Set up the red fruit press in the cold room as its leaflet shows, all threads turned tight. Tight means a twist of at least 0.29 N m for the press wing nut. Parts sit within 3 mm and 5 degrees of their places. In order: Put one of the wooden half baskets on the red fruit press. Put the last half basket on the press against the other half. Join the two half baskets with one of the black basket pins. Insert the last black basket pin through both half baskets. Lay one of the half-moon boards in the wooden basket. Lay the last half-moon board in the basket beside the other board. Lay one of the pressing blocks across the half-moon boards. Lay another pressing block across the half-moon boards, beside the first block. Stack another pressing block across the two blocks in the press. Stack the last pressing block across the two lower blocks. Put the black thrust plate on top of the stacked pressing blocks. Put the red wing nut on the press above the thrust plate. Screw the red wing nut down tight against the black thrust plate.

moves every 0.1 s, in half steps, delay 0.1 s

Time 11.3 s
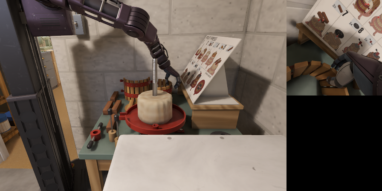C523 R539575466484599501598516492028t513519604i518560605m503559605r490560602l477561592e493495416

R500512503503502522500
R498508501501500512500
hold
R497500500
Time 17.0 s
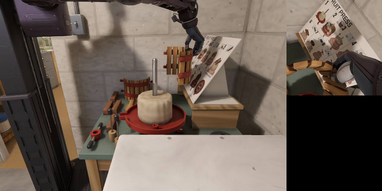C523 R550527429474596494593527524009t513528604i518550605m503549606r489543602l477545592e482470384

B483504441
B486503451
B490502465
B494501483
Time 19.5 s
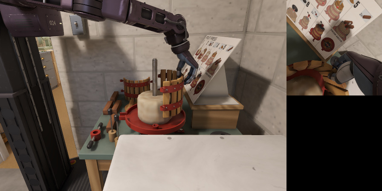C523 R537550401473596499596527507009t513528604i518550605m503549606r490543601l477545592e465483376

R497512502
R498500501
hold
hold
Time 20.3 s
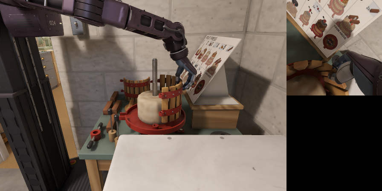C523 R535554401472596497596528507009t513528604i518550605m503549606r490543601l477545592e465485377

R473516504e495500482
R482508503
hold
hold
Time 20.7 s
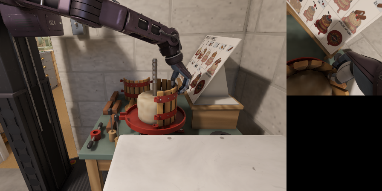C523 R532557401472596497596528507009t513528604i518550605m503549606r490543601l477545592e464486374

hold
hold
hold
R496500501498500501500
R493504500
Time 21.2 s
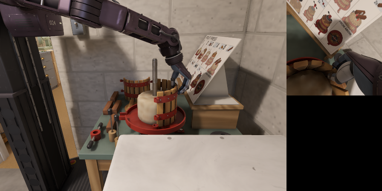C523 R532558401472596497596528507009t513528604i518550605m503549606r490543601l477545592e464486374

hold
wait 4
R497498502t499507498i500496499m500497499r500499500
Rt500499500i500499500m500499500r500499500
Rt500498500i500502500m500502500r500502500l500502500
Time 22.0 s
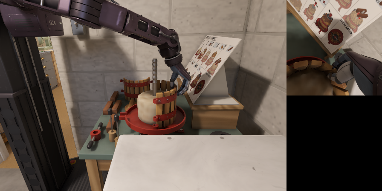C523 R531558401472596496596528507010t513527604i518551606m503549606r490543602l477545592e464486374

Rt500496500i500504500m500505500r500504500l500505500
Rt500493500i500509500m500511500r500515500l499512500
Rt499493500i500507500m500509500l500512500
Rt499496500m500505500
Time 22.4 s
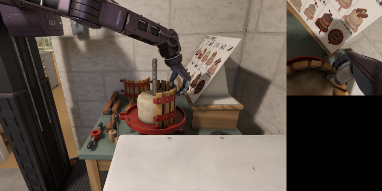C523 R531558401472596496596529507024t513521605i518558606m503558606r490554602l476555592e464486374

Ri500501500r500505500l501506500
hold
hold
hold
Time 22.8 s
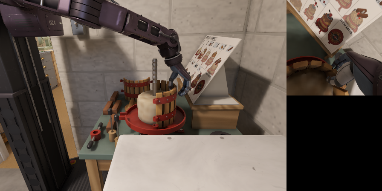C523 R531558401472596496596529507027t512520605i518559606m503559606r490559602l477561592e464486374

hold
R500480503t500499500i500501500m500501500r500501500
R500460503
R497450502
R495446503
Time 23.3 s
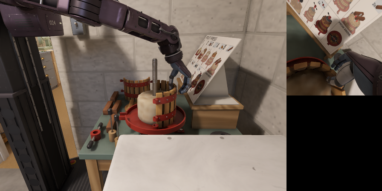C523 R531553401472596496596529507028t512519605i518560606m503560606r490559602l477561592e464483372

R490436517500492497500
R481432535501482494500e497458475
R464462564504468492500e496474481
R450500589508456490500
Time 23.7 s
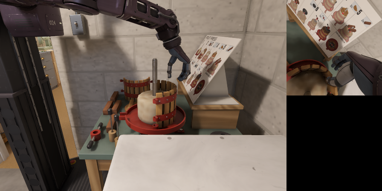C523 R527540408476597494595524520028t512519605i518560606m503560606r490560602l477561592e463476367

R445520599509450489500
R445526602509446489500
R446526601509448489500
R445528599512448489500e506522523
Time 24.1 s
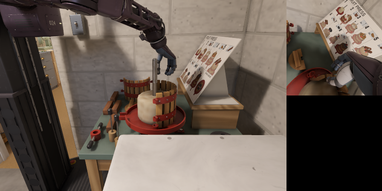C523 R517546429487599493582514555028t512519605i518560606m503560606r490560602l477561592e463481369

R444528601512448489500
R445526599510448490500
R446526601511448492500
R446528601514448492500
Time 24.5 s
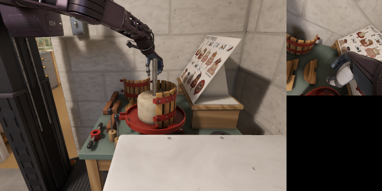C523 R507551448495600497559505580028t512519605i518560606m503560606r490560602l477561592e465486376

R445528599514450492500
R447526598514450492500
R447526598514448492500
R451528593513450494500
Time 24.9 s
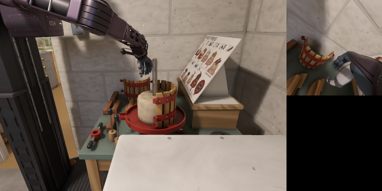C523 R495557472500600508520492598028t512519605i518560606m503560606r490560602l477561592e465494389

R460536575511460495500
R473538548508474497500
R486524522
R495508506502496499500
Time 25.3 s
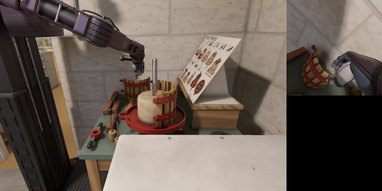C523 R488564484500599514500486599028t512519605i518560606m503560606r490560602l477561592e462503399

hold
hold
hold
hold
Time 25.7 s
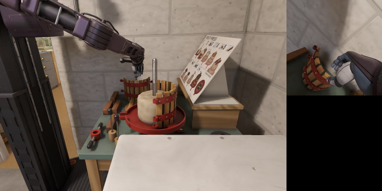C523 R488564484500599514499486599028t512519605i518560606m503560606r490560602l477561592e461503399

hold
R500500500
hold
R500500500
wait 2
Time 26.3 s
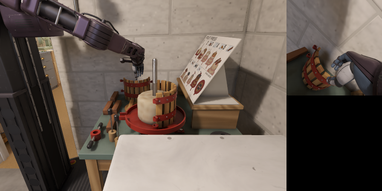C523 R489565484500599514499486599028t512519605i518560606m503560606r490560602l477561592e461503399

hold
R497516500
R497532500
R497542500
R497542500e487520519
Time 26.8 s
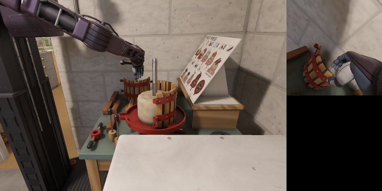C523 R489569483500599514499486599028t512519605i518560606m503560606r490560602l477561592e459507401

R497540500498500501500
R497532500
R498516501
R498506501
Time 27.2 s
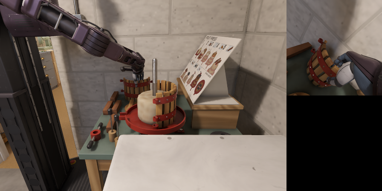C523 R488577483499599514499486599028t512519605i518560606m503560606r490560602l477561592e457510404

hold
hold
Rt500506500i500494500m500494500r500496500l500496500
hold
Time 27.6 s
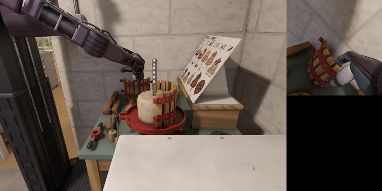C523 R488577483499599514499486599027t512520605i518559606m503559606r490559602l477561592e457510405

Ri500494500m500494500r500496500l500501500
Rt500505500i500493500m500494500r500496500
Rt500504500i500494500m500494500r500496500
Rt500504500i500495500r500496500
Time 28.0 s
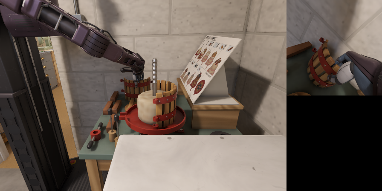C523 R488577483499599514499486599012t512526605i518551606m503550606r490554602l477562592e457510405

Rt501505499i500496499m500498499
Rt502516494i499491496m501496497
R499496498t503525489i499487494m501494496r500497499
R498486501t502522491i499488495
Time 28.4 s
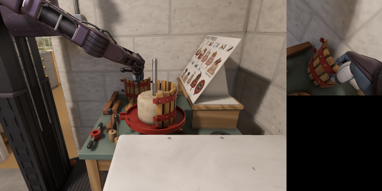C523 R488577483499599513499487599009t513528604i518549605m504550605r490553602l477562592e457510404

R498472501t502522491i499487495m500493497
R498468501t502523490i499485494m500492497r500496499
R498470501i499484494
R498480501t501522491
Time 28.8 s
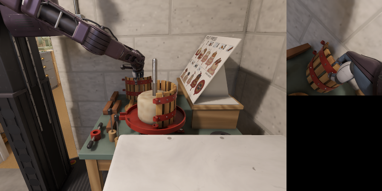C523 R488572483499599513499487599008t514529604i516551606m503550606r489552602l477562592e459507402

R498490501t500521491
hold
Rt499519493m500493497
Rt499518493i501484494m500494497
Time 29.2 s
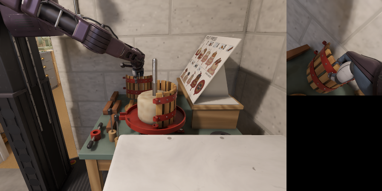C523 R488571483499599513499487599008t514529604i516551606m503549606r489551602l477562592e459506402

hold
Rt499517493i501486494
Rt499517494i500486495
R497496500502500499500t499516494m501495498
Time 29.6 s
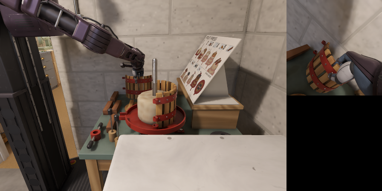C523 R488571483499599513499487599009t513528604i517550606m503549606r489551602l477562592e459506402

R497486500t499517494e503486498
R498470501e502470499
R498456501e503458500
R497450500e502454499
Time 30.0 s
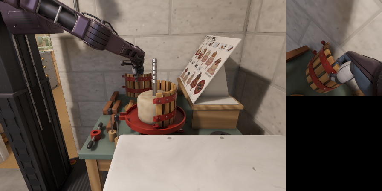C523 R488564483500599514499486599009t513528604i517550606m503549606r489552602l477562592e460501401

R497452500e502454499
R498462501t499516494i500488495e498464501
R498480501e498482504
hold
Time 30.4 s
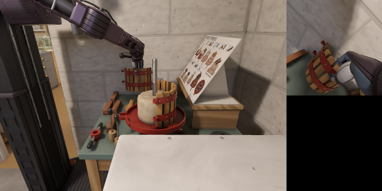C523 R488558483500599514499486599009t513528604i517550606m503549606r489552602l477562592e459493401

Ri500487495
Rt499517493r500497499
Rt499518493
hold
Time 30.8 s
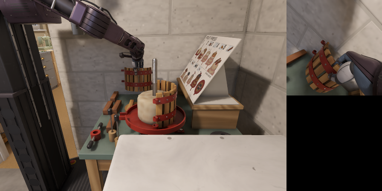C523 R488558483500599514499486599009t513528604i517550606m504549606r489552602l477562592e459494401

Rt499519493i499486495m500494497r501496498
hold
hold
R497450500
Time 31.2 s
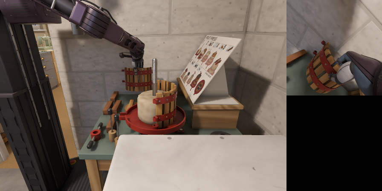C523 R488558483499599514499486599009t512528604i516550606m503549606r490551602l477562592e459493401

R499406498t499518493r500498499
R502386496500502500500
R503386493500504500500e531424468
R504386492502504499500t499517494m500495498r500498499e527426472
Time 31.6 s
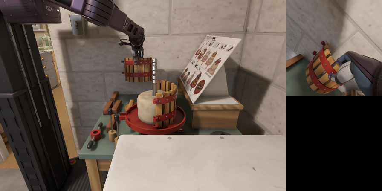C523 R489537482500599513501487599009t512528604i516550606m503549606r490551602l477562592e466480394

R505388489503506500500e519432472
R509388484503508500500e513432466
R513390476500512500500e509430464
R518396470500516500500e505432465
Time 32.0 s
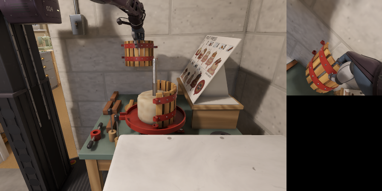C523 R492514478501599514507486599009t511528604i516550606m503549606r490552602l477562592e469465387

R524402464502518499500t500516494i501487495r500498499e499438460
R532410451503524498500e493446451
R540424438504532499500
R544446430504536499500t500516495i499489496m501495498
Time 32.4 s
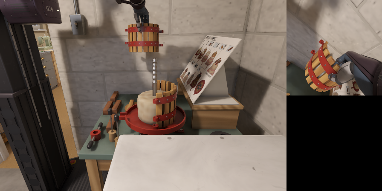C523 R499495468504599515525484596009t511528604i519549606m503549606r490553602l477562592e468453377

R543468429502536499500e482468449
R538482429502536499500
R532488431503538498500
R522490431503538498500t501515495
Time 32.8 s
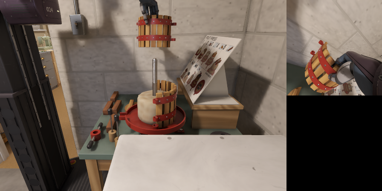C523 R508491452509598515550482585009t511528604i518550606m503550606r490553602l477562592e463448366

R511492432502536496500i499490496
R498492431500536497500t501514495
R487492433500538497500
R474492435502538496500
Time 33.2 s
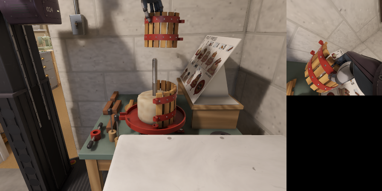C523 R509490436515598513571480568010t512527604i518550606m503550606r490553602l477562592e456448354

R462492436503538498500t501515495
R452494436502538499500t501516494i499489495m500495497
R445500436500536497500t501517494e455504453
R441518436500536497500e453514454
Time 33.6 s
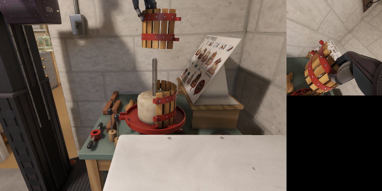C523 R498489420521597509587477543009t512528604i518550605m503550606r490553602l477562592e447449343

R442538438500536497500t501519493i499487495m501494497e456524462
R449560448499530498500t502521492i499486495
R459574458500524500500m501493497
R468586469500520500500i499485494
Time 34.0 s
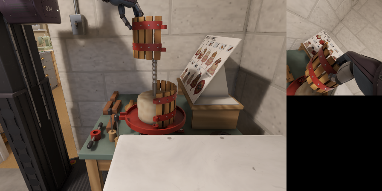C523 R489501410524597505594476525009t512528604i518550606m503550606r490553602l477562592e439457336

R474590477499516498500
R479590483499512498500
R484590487499508498500t501519493m500494497e487548502
R489588491500506500500e492542506
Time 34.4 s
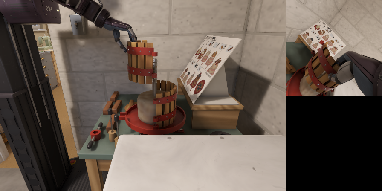C523 R485521405525597503596475516009t512528604i517550606m503550606r490553602l477562592e435469336

R491588494500506500500i500486495e493544507
R492588496e491548511
R493588497499502498500e493548515
R496588498t501518493i498488495e497544517
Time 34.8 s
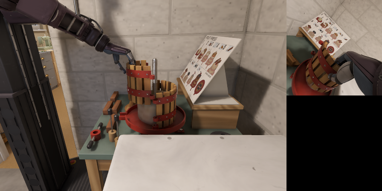C523 R484540404525597502596475513009t512527604i519549606m503549605r490553601l477562592e434479338

R497582500m500496498
R499552498t502519493i498492496m500497499r500499500
Rt502522492i499494498m500499500
Rt503524491m500498500
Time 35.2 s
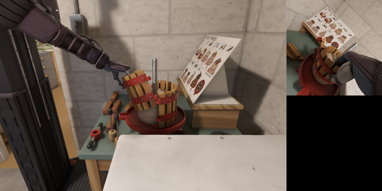C523 R482551404525597502596475513008t512525605i518545604m503547604r490551601l477562592e433485341

Rt503526490i500493498r500499500
Rt503525490
Rt503523491
Rt503522492i499494497
Rt502521493i499495498m500498499l499500500
R512504499503502500500t502519493m500499499
R514502500506506508500
R516500499509512516500i499496499
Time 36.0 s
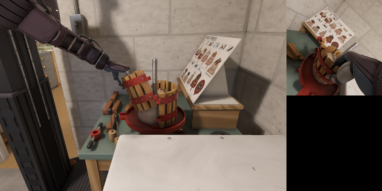C523 R482551404523597503597477511008t512525605i518545604m503548604r490551601l477563592e434485341

R519498499512514521500t503521492m501499500
R520496498516516523500t504524491i500496498
R522496497517518525500t505524492
R521496495517518525500r500499500
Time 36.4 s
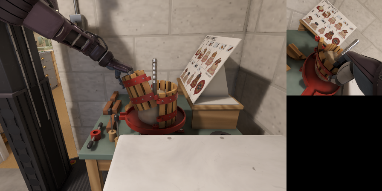C523 R483551404507599509600493500009t509524604i518544604m504547605r490551601l478563592e437482341

R521498495519518523500t507525492i500498500l498499500
R523504494520518522500t508526491e509482499
R519520492517516517500t506528489i499492496m500495497l499499500
R518536490514512512500t507530489r500498499l500499500
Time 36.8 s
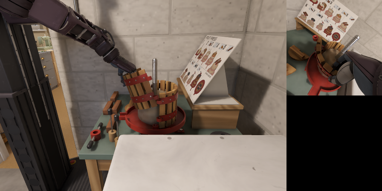C523 R484550405496599516600505493010t508523604i518543604m504548605r490551602l477563592e439479342

R516536489t508534487i499490495m500493497r500497499l500498500
Rt509537485i499490495
hold
Rt509537484m500493497l501498500
